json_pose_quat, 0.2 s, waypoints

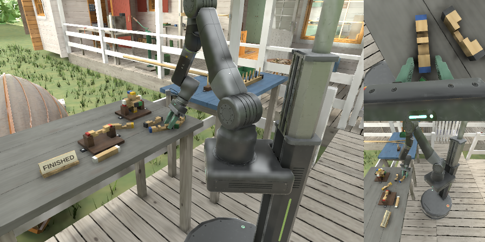R 346 -286 865, 48 22 -85, 42 -91 0, 44. Base. Camera 231 778 1404, 4 -90 -44, -100 -5 0
{"arm": {"position": [0.346, -0.286, 0.865], "rotation": [0.057, -0.939, -0.205, -0.269], "gripper": 0.044}, "base": [0.000, 0.000, 0.000]}

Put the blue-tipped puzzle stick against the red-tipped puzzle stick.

{"arm": {"position": [0.349, -0.284, 0.859]}}
